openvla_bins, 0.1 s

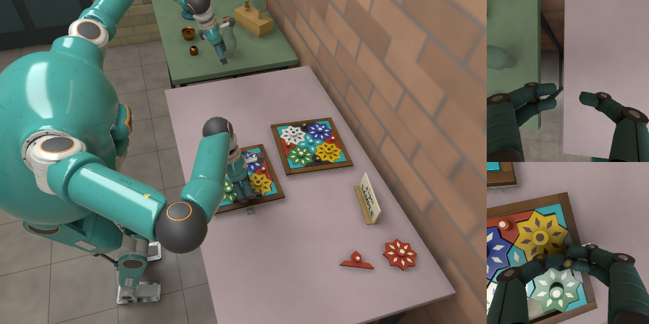R 17 85 1050, 34 68 65, 6 68 -73, 7, tips 0 -14 130, 12 8 129, -12 12 131. L -71 -373 1311, 27 45 85, 24 82 -51, 30, tips 0 24 129, 12 -23 131, -12 -23 130. Camera 1742, 1 -63 -77

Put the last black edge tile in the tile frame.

128 129 129 128 128 128 0 128 128 128 128 128 128 128 128 128 128 128 128 128 128 128 61 128 128 128 128 128 128 128 128 128
